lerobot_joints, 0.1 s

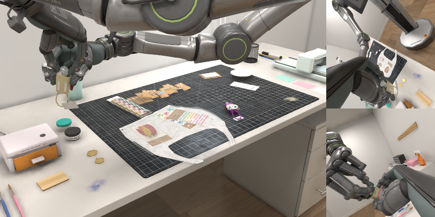R joints 47 1 55 75 -48 -3, 826 68 329, -6 93 -37, 96 16 24, 28, tips 19 29 148, 28 74 149, 7 75 149, -12 51 67, -26 50 61. L joints 74 11 32 56 -107 -134, 812 85 364, 34 -30 -89, 80 58 11, 12, tips 18 -41 147, 29 -74 150, 7 -69 148, -12 -52 67, -26 -50 60. Torso joints 852. Camera 456 776 611, 15 -88 -44, -99 -16 -2
{"right_j1.pos": 47.3, "right_j2.pos": 1.1, "right_j3.pos": 54.9, "right_j4.pos": 75.2, "right_j5.pos": -48.3, "right_j6.pos": -3.5, "right_grip.pos": 24, "right_thumb_x.pos": 18.6, "right_thumb_y.pos": 29.0, "right_thumb_z.pos": 147.8, "right_index_x.pos": 28.4, "right_index_y.pos": 74.1, "right_index_z.pos": 148.6, "right_middle_x.pos": 6.7, "right_middle_y.pos": 75.1, "right_middle_z.pos": 149.1, "right_ring_x.pos": -12.3, "right_ring_y.pos": 50.9, "right_ring_z.pos": 66.6, "right_little_x.pos": -26.2, "right_little_y.pos": 49.8, "right_little_z.pos": 60.6, "left_j1.pos": 73.8, "left_j2.pos": 11.5, "left_j3.pos": 31.8, "left_j4.pos": 55.9, "left_j5.pos": -106.7, "left_j6.pos": -134.0, "left_grip.pos": 11, "left_thumb_x.pos": 17.6, "left_thumb_y.pos": -41.3, "left_thumb_z.pos": 147.2, "left_index_x.pos": 29.4, "left_index_y.pos": -74.0, "left_index_z.pos": 149.7, "left_middle_x.pos": 7.5, "left_middle_y.pos": -68.6, "left_middle_z.pos": 148.0, "left_ring_x.pos": -12.5, "left_ring_y.pos": -51.5, "left_ring_z.pos": 66.5, "left_little_x.pos": -26.4, "left_little_y.pos": -50.2, "left_little_z.pos": 60.4, "t1.pos": 851.8}

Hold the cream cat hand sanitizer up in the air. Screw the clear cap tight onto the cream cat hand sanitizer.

{"right_j1.pos": 47.3, "right_j2.pos": 1.1, "right_j3.pos": 54.9, "right_j4.pos": 75.3, "right_j5.pos": -48.3, "right_j6.pos": -3.6, "right_grip.pos": 12, "right_thumb_x.pos": 17.8, "right_thumb_y.pos": 49.8, "right_thumb_z.pos": 142.1, "right_index_x.pos": 27.5, "right_index_y.pos": 67.2, "right_index_z.pos": 146.7, "right_middle_x.pos": 6.4, "right_middle_y.pos": 63.0, "right_middle_z.pos": 143.9, "right_ring_x.pos": -12.5, "right_ring_y.pos": 51.2, "right_ring_z.pos": 66.5, "right_little_x.pos": -25.3, "right_little_y.pos": 49.1, "right_little_z.pos": 61.4, "left_j1.pos": 64.9, "left_j2.pos": 13.5, "left_j3.pos": 47.0, "left_j4.pos": 65.3, "left_j5.pos": -99.3, "left_j6.pos": -108.8, "left_grip.pos": 22, "left_thumb_x.pos": 17.6, "left_thumb_y.pos": -33.3, "left_thumb_z.pos": 147.2, "left_index_x.pos": 28.4, "left_index_y.pos": -80.0, "left_index_z.pos": 148.7, "left_middle_x.pos": 7.4, "left_middle_y.pos": -78.6, "left_middle_z.pos": 148.0, "left_ring_x.pos": -12.5, "left_ring_y.pos": -48.5, "left_ring_z.pos": 69.5, "left_little_x.pos": -25.4, "left_little_y.pos": -48.2, "left_little_z.pos": 63.4, "t1.pos": 851.8}
